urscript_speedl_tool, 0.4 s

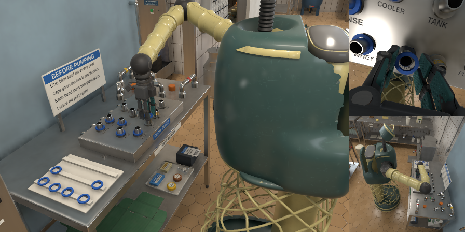R -158 651 1119, 1 100 0, 46 0 89, 38. Base. Camera 750, -3 51 86, 100 6 0

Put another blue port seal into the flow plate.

speedl(in_tool([0.000, -0.003, 0.057, 0.00, 0.00, 0.00]), a=5)
rq_move(175)
set_base([0.000, 0.000, 0.000])
